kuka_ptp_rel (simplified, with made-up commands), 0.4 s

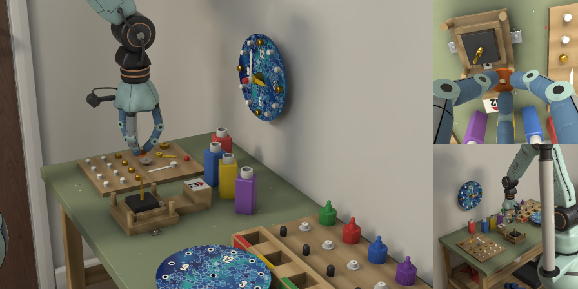R joints 3 12 126 1 35 -55, 366 -15 153, 1 1 -100, 63 78 1, 16, tips 0 -17 147, 12 7 147, -15 8 147. Torso joints 278. Base. Camera -145 -1325 779, 43 81 -41, 88 -47 1

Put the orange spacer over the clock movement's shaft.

PTP_REL {A1 5.02, A2 1.94, A3 2.39, A4 1.22, A5 -4.27, A6 -4.93}
GRIP(1.1)
